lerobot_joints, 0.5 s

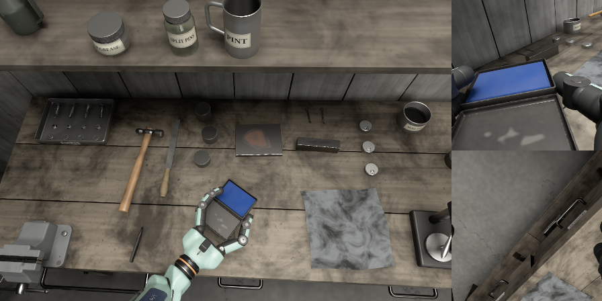R joints -31 43 7 75 -48 91 -73, 576 69 297, 0 0 -100, 0 100 0, 152, tips 0 -92 177, 15 90 178, -15 90 178. L joints -18 56 -43 120 31 -80 119, 746 399 153, 93 31 -17, 29 -95 -13, 89, tips 0 39 179, 15 -66 178, -15 -79 176. Torso joints 588. Camera 640 193 1022, 19 39 -90, 84 -53 -5
{"right_j1.pos": -31.2, "right_j2.pos": 42.6, "right_j3.pos": 7.0, "right_j4.pos": 74.7, "right_j5.pos": -48.3, "right_j6.pos": 91.1, "right_j7.pos": -72.6, "right_grip.pos": 100, "right_thumb_x.pos": 0.0, "right_thumb_y.pos": -91.8, "right_thumb_z.pos": 176.7, "right_index_x.pos": 15.2, "right_index_y.pos": 90.1, "right_index_z.pos": 178.2, "right_middle_x.pos": -15.2, "right_middle_y.pos": 90.1, "right_middle_z.pos": 178.2, "left_j1.pos": -18.2, "left_j2.pos": 56.0, "left_j3.pos": -42.7, "left_j4.pos": 119.5, "left_j5.pos": 31.2, "left_j6.pos": -80.3, "left_j7.pos": 118.6, "left_grip.pos": 58, "left_thumb_x.pos": 0.0, "left_thumb_y.pos": 38.7, "left_thumb_z.pos": 178.9, "left_index_x.pos": 15.2, "left_index_y.pos": -66.5, "left_index_z.pos": 178.2, "left_middle_x.pos": -15.2, "left_middle_y.pos": -79.1, "left_middle_z.pos": 176.1, "t1.pos": 588.5}

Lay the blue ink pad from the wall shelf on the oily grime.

{"right_j1.pos": -31.2, "right_j2.pos": 42.6, "right_j3.pos": 7.0, "right_j4.pos": 74.7, "right_j5.pos": -48.3, "right_j6.pos": 91.2, "right_j7.pos": -72.6, "right_grip.pos": 100, "right_thumb_x.pos": 0.0, "right_thumb_y.pos": -91.7, "right_thumb_z.pos": 176.7, "right_index_x.pos": 15.2, "right_index_y.pos": 90.1, "right_index_z.pos": 178.2, "right_middle_x.pos": -15.2, "right_middle_y.pos": 90.1, "right_middle_z.pos": 178.2, "left_j1.pos": -11.2, "left_j2.pos": 68.2, "left_j3.pos": -37.8, "left_j4.pos": 114.3, "left_j5.pos": 37.8, "left_j6.pos": -89.9, "left_j7.pos": 123.8, "left_grip.pos": 49, "left_thumb_x.pos": 0.0, "left_thumb_y.pos": 13.8, "left_thumb_z.pos": 172.3, "left_index_x.pos": 15.2, "left_index_y.pos": -66.8, "left_index_z.pos": 178.2, "left_middle_x.pos": -15.2, "left_middle_y.pos": -45.2, "left_middle_z.pos": 179.4, "t1.pos": 588.3}
